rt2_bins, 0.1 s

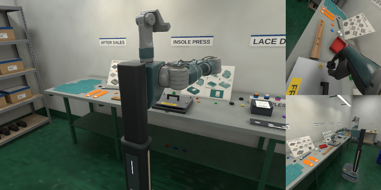R 516 127 137, 0 0 -100, 30 95 0, 16, tips 15 25 124, 15 68 125, 6 45 63, -10 43 56, -22 42 51. Base. Camera -743 -427 603, 81 47 -35, 48 -87 -4

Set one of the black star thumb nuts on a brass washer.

0 126 130 120 128 128 130 252 128 128 128 128 128 128 128 128 128 128 128 128 128 128 128 128 128 128
